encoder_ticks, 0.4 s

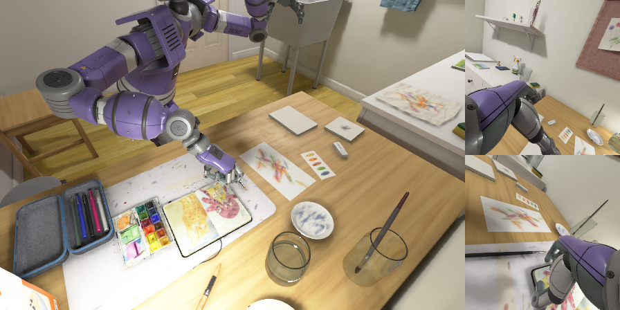R joints -46 76 60 118 60 -43 21, 415 -450 22, 4 -10 -99, 100 5 3, 27, tips 16 18 107, 16 76 108, 6 43 74, -10 40 66. L joints 94 36 -23 133 60 -94 96, 470 55 357, 23 -76 -60, -97 -20 -11, 96, tips 15 12 123, 21 -106 124, 4 -106 125, -13 -107 122. Torso joints 401. Camera 568 -863 567, -21 68 -70, 95 30 1
1530,2914,2725,3390,2734,1559,2291,27,16,18,107,16,76,108,6,43,74,-10,40,66,3120,2461,1786,3565,2725,981,3135,96,15,12,123,21,-106,124,4,-106,125,-13,-107,122,401

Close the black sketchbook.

1529,2935,2731,3331,2886,1564,2192,27,17,18,107,16,76,108,6,43,75,-10,40,66,3119,2461,1786,3565,2725,981,3135,96,15,12,123,21,-106,124,4,-106,125,-13,-107,122,401
